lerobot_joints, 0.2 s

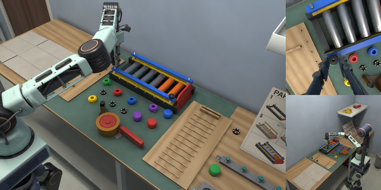R joints 26 73 80 67 -71 88 -135, 648 74 141, 0 0 -100, -11 -99 0, 28. Torso joints 370. Base. Camera -102 -668 924, 57 42 -70, 61 -79 2
{"j1.pos": 26.1, "j2.pos": 73.4, "j3.pos": 80.4, "j4.pos": 67.0, "j5.pos": -70.9, "j6.pos": 87.9, "j7.pos": -134.7, "grip.pos": 20, "t1.pos": 370.2, "forward.pos": 0.0, "left.pos": 0.0, "turn_left.pos": 0.0}

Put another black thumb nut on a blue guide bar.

{"j1.pos": 26.2, "j2.pos": 73.9, "j3.pos": 79.8, "j4.pos": 67.6, "j5.pos": -71.1, "j6.pos": 87.0, "j7.pos": -134.2, "grip.pos": 0, "t1.pos": 370.1, "forward.pos": 0.0, "left.pos": -0.1, "turn_left.pos": 0.0}
